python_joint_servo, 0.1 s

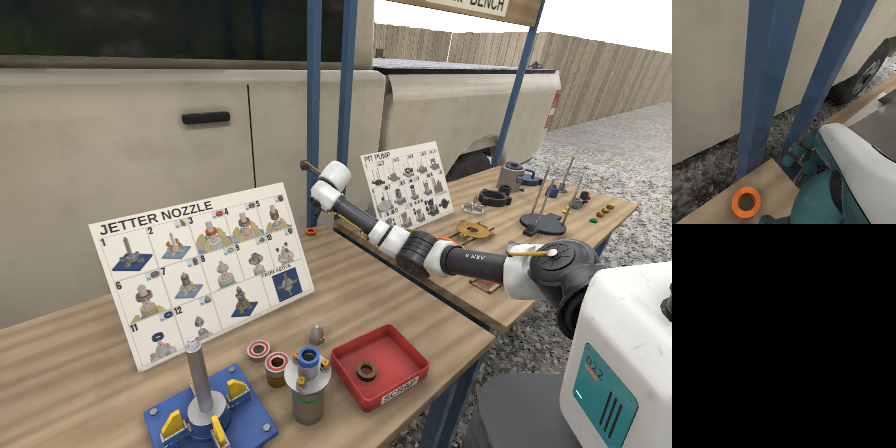R joints 57 49 62 -1 -90 87, 508 -733 889, 35 -13 -93, -35 -94 0, 37, tips 15 11 124, 15 83 125, 7 43 74, -10 40 66, -22 40 59. Torso joints 183. Base. Camera 462 263 1377, -1 -88 -47, -100 -2 5
arm.servo_j([0.999, 0.857, 1.075, -0.016, -1.575, 1.512])
arm.gripper.move(0.037)
arm.move_thumb(0.015, 0.011, 0.124)
arm.move_index(0.015, 0.083, 0.125)
arm.move_middle(0.007, 0.043, 0.074)
arm.move_ring(-0.010, 0.040, 0.066)
arm.move_little(-0.022, 0.040, 0.059)
torso.move(0.183)
base.move(0.000, 0.000, 0.000)

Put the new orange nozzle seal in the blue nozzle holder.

arm.servo_j([1.046, 0.803, 0.949, -0.080, -1.485, 1.536])
arm.gripper.move(0.033)
arm.move_thumb(0.015, 0.016, 0.124)
arm.move_index(0.016, 0.078, 0.125)
arm.move_middle(0.007, 0.043, 0.073)
arm.move_ring(-0.010, 0.040, 0.065)
arm.move_little(-0.021, 0.040, 0.059)
